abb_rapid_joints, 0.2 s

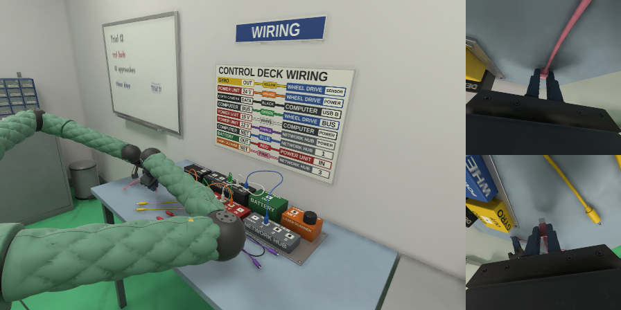R joints 81 18 -85 110 70 -65 -24, 659 231 52, 18 49 -85, -84 -37 -39, 14. L joints 102 71 -117 121 39 -63 -96, 760 442 16, 66 20 -72, -29 96 0, 14. Torso joints 530. Base. Camera 299 -764 587, 60 73 -34, 78 -62 4
T_ROB_R: MoveAbsJ [80.9,17.9,-85.4,110.1,69.7,-65.5,-24.4], vmax, fine, tool0;
T_ROB_R: g_MoveTo 13.9;
T_ROB_L: MoveAbsJ [102.3,70.8,-117.0,121.3,39.5,-63.2,-95.7], vmax, fine, tool0;
T_ROB_L: g_MoveTo 13.9;
Set_torso [530.4];
Set_base [0.0,0.0,0.0];

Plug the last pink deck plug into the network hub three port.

T_ROB_R: MoveAbsJ [80.8,17.9,-85.4,110.1,69.6,-65.4,-24.5], vmax, fine, tool0;
T_ROB_R: g_MoveTo 0.0;
T_ROB_L: MoveAbsJ [103.1,70.7,-116.7,121.6,40.4,-63.6,-95.2], vmax, fine, tool0;
T_ROB_L: g_MoveTo 0.0;
Set_torso [532.1];
